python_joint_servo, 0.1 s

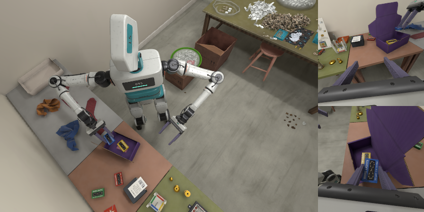R joints 75 101 -94 134 -99 41 7, 377 -314 135, 45 34 -83, 47 -87 -10, 53. L joints 63 69 -95 120 -94 9 -21, 450 103 128, 44 -76 -47, -86 -50 0, 99. Torso joints 377. Base. Camera 739 90 1280, -43 1 -90, 17 98 -7
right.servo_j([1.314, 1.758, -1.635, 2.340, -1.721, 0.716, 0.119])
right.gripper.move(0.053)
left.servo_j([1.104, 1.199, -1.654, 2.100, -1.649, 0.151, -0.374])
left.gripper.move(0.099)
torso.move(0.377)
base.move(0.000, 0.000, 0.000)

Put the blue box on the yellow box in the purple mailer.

right.servo_j([1.288, 1.587, -1.644, 2.350, -1.996, 0.692, 0.355])
right.gripper.move(0.049)
left.servo_j([1.105, 1.199, -1.654, 2.100, -1.648, 0.151, -0.375])
